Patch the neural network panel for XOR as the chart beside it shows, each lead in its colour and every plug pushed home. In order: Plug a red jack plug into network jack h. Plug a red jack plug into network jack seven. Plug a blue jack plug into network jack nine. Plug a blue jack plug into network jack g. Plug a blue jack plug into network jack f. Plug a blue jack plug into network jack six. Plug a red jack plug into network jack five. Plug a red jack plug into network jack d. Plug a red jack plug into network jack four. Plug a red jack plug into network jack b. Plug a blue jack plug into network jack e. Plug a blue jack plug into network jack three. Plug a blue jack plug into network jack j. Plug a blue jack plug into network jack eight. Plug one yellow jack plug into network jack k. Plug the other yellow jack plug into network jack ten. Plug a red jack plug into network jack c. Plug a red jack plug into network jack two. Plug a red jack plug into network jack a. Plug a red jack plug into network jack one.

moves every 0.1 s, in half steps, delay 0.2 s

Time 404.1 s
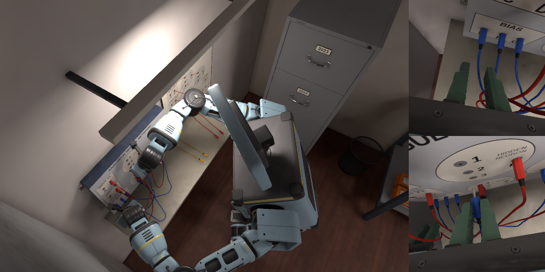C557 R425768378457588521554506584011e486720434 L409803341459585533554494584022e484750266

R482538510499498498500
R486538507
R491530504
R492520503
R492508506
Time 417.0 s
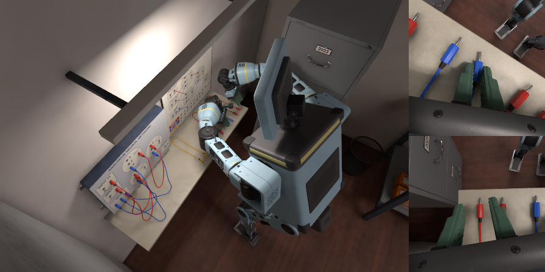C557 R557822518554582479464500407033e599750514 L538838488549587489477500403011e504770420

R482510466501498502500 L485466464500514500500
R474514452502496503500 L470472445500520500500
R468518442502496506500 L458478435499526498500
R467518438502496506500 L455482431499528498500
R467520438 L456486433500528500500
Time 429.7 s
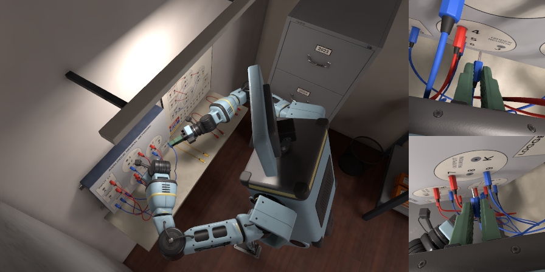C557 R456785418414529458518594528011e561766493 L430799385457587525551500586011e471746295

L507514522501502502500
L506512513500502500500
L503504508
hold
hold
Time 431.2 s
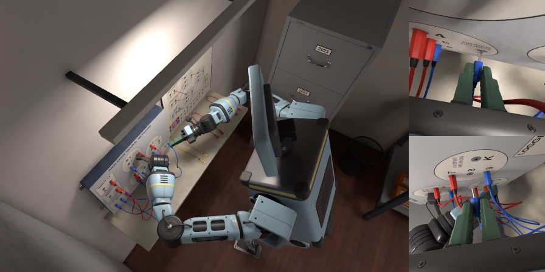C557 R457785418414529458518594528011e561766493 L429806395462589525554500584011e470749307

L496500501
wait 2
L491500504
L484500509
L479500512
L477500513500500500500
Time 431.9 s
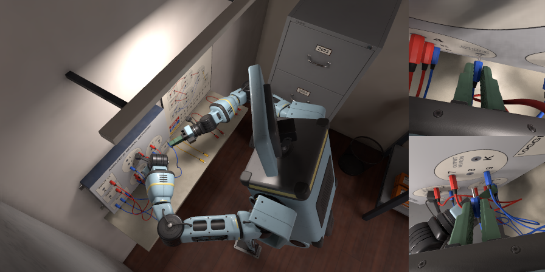C557 R457785418414529458518594528011e561766493 L429806395462589525554500584011e469749308

L479500512
hold
L494500502
L501500497
hold
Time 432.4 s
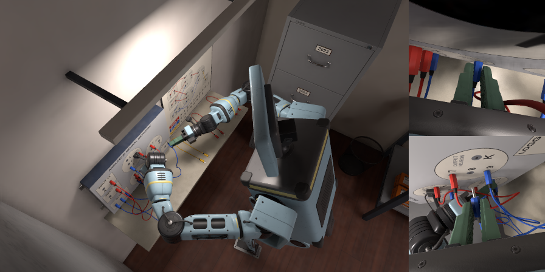C557 R457785417414529458518594528011e561766493 L427806397464590524554500584011e469749310

L502500499
hold
hold
hold
hold
L502500499500500500511
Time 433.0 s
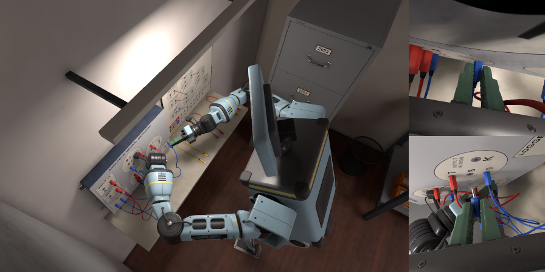C557 R456785418414529458518594528011e561766493 L427806397462589525554499584011e469749309

hold
hold
hold
L502494499
L507484495
R497500499 L515474487
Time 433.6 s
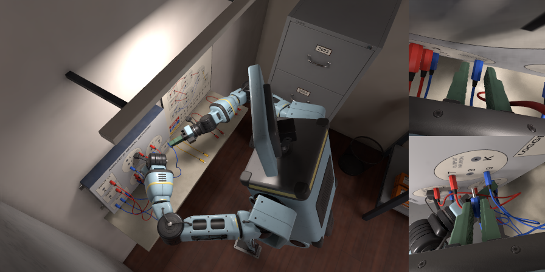C557 R457785418414529458518594528011e561766493 L427806396462589525554499584022e469750309

R492500498 L527466476
R482500495e488510489 L540470463502500503500
R473500492e481516484 L549484452505500507500
R471502493e482516481 L548502450503500505500e511496439
R477500494e487512485 L536506461502500503500
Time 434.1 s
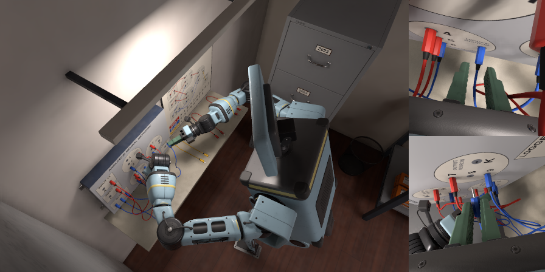C557 R454785418414529458518594528011e560766492 L433800392461588525554500584022e470747302

R486500497e490506490 L521504478501500502500
Re498506497
L502500499
R500500500
hold
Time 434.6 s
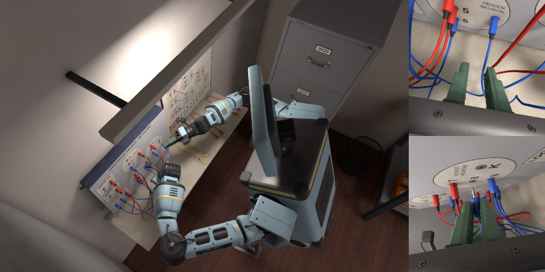C557 R449786416414529458518594528011e557769488 L441800383458587527554500584022e472746291

hold
R508498494501500497500 L505498497500498500500
R521496488504502495500 L515498490
R543494475512506489500 L530494477499494498500
R568492461519510482500 L547490466498490497500
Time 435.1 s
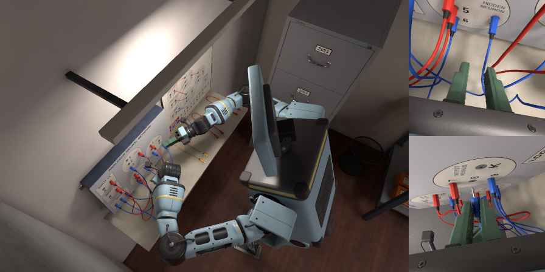C557 R450786416414529458518594528011e557769488 L441800383458587527554500584022e472746291

R584486450521512478500 L560488456497488495500
R592486444522512475500e467456484 L566488452497488495500
R595488444522514473500 L566488452497488495500
R594490445523514470500 L568490454498488494500
R582496456525512466500 L562482455497486492500e511482478
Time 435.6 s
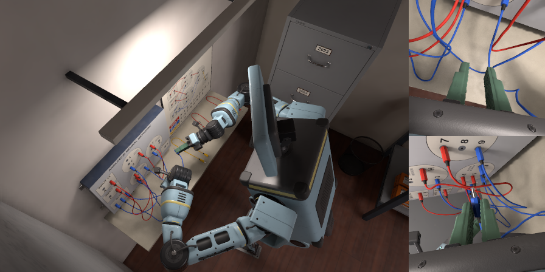C557 R468782406417548471535585540011e554763487 L454798374458588522546500589022e475745284

R566506472529510461500 L551470460496484491500
R543522495536508453500 L536456468494480487500
R517538515542502445500 L524444474494478485500
R502546528545500442500 L515436480496478483500
R495552532545498445500 L510436483496478483500
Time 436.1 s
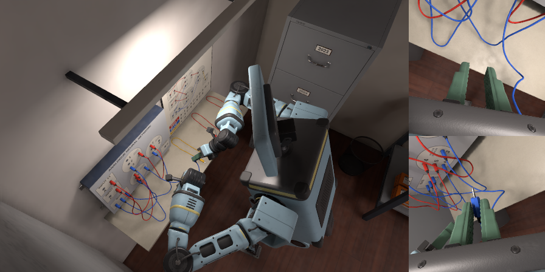C557 R488783397436577495563556554011e540749475 L469791362462592513533500594022e477741279

R489562534538498457500 L510446486495482486500
R482574537528498474500 L506464491498488489500
R476588539516498489500 L502480496498494494500
R470594538510498500500
R466598535506498505500
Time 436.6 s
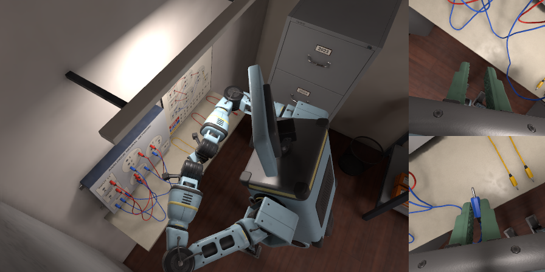C557 R486799406473592527575503566011e533745461 L472776358473596505517500599022e478734280

R463598530506500505500
R466590521503502505500
R472576512498502501500
R482558505492502496500
R494542499486500490500
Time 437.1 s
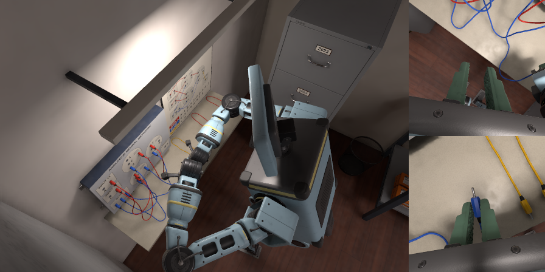C557 R477824414471590533575499566011e533758460 L472775358474596504516500599022e478734280

R501534497484500487500
R503528498484500487500
R502522496485500489500
R501516497490500492500
R501508497494500495500
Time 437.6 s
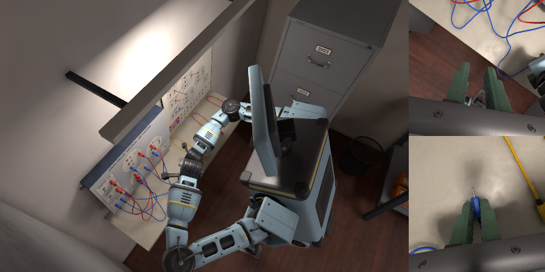C557 R475836414480595523575500566011e534765459 L472775358474596504516500599022e478734280

hold
R500500500
hold
R500500500500500500511
hold
hold
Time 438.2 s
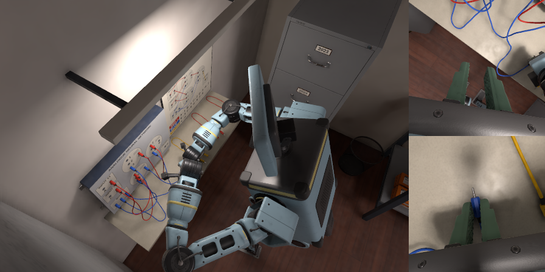C557 R475838414484597518575500566011e535766460 L472775358474596504516500599022e478734280

hold
hold
R500496500
R500488500
R499474503506500505500
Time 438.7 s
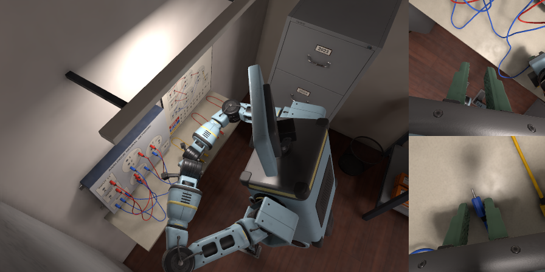C557 R475838414484597518575500566022e535766460 L472775358474596504516500599022e478734280

R498464504515500514503
R496464505524500520500
R496472505525500522500
R497484502519500516500
R498494501
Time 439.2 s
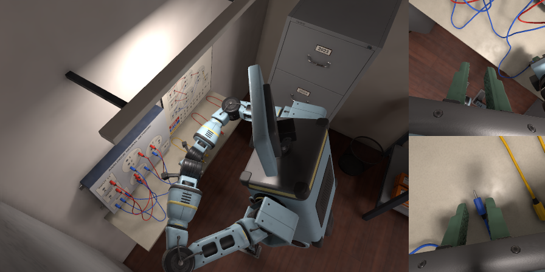C557 R475832415476593527575500566025e534762460 L472775358474596504516500599022e478734280

R500498500504500502500
hold
R500500500500500500500
R500506500500496500500
R500514500500490500497
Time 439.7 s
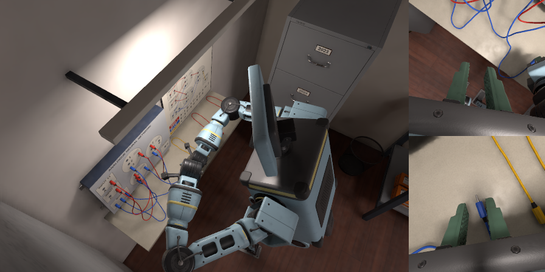C557 R475829415468588535575500566025e533760458 L472775358474596504516500599022e478734280

R503526501499484498500
R504534499499480498500
R506536498500484500500
R505532497
R503522498
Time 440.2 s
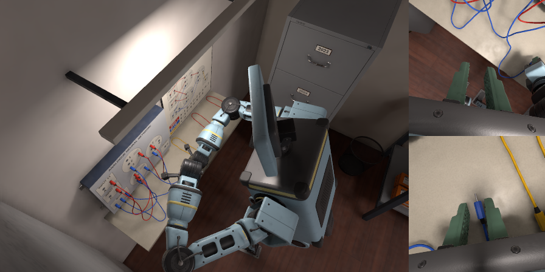C557 R475834415465588531568500574022e534762460 L472775358474596504516500599022e478734280

R502512496
hold
R502502499
R500502500500500500478
hold
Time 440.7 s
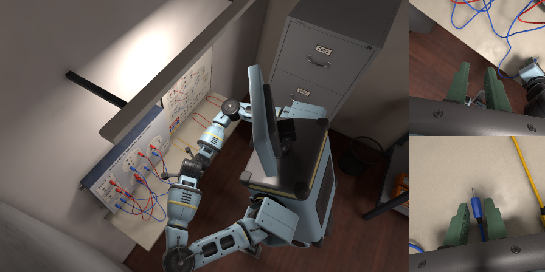C557 R476839414464588530565500576022e534764460 L472775358474596504516500599022e478734280

hold
hold
hold
hold
R498494501
R495486503
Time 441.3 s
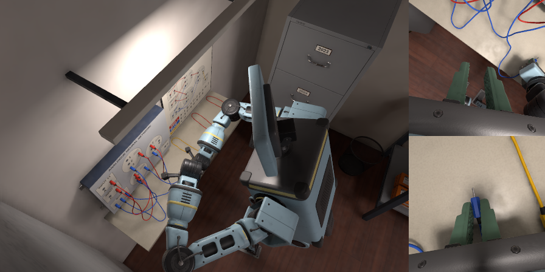C557 R476839414464588531565500576011e534764459 L472775358474596504516500599022e478734280

R492470506498498497500 L502498499500498500500
R491454504493498497500 L502494499
R491434501487496502500 L502492499500498500500
R492422496478494507500 L501492497
R491412487466492518500 L501492497500498500500
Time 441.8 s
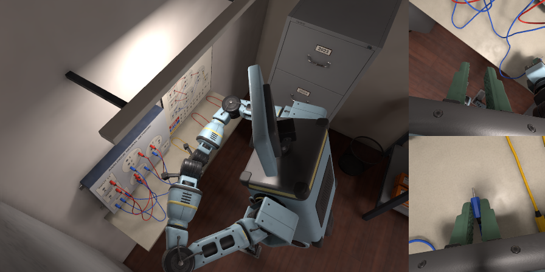C557 R474832415465590527564502577011e534761461 L472774358474596504515500599022e478734280

R493408478454490529500 L501494497
R493408476447490539500 L500496500500498500500
R494410473444492546500
R494412473442496547500
R492410474442498547500
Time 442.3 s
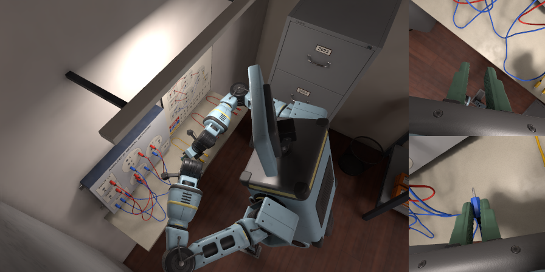C557 R472808410443582490553545572011e544755478 L472773357474596503513500599022e478733280

R488418479444498546500
R483430485449500540500
R472448498460502530500
R457468512471502522500
R442490528483502514500
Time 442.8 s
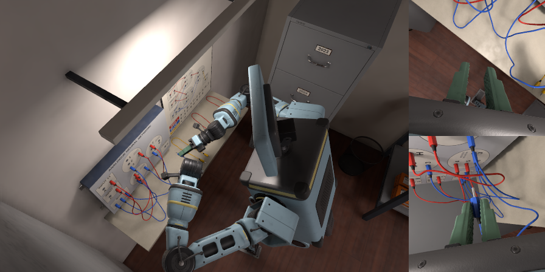C557 R469786405419541458525589538011e559769490 L472773357474596503513500599022e478733280

R434504538 L500500500
R439508539498500501500
R447508536
R464508525
R477506516
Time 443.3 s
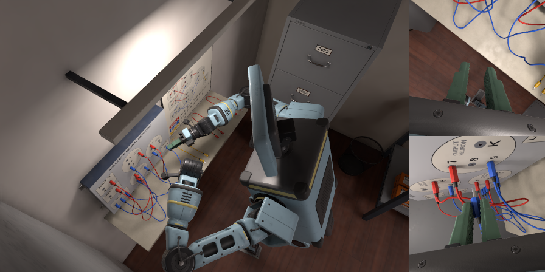C557 R454785413416529455518594528011e559772488 L472773357474596503513500599022e478733280

R488502508
R497500502
hold
hold
R490502490
R478504481
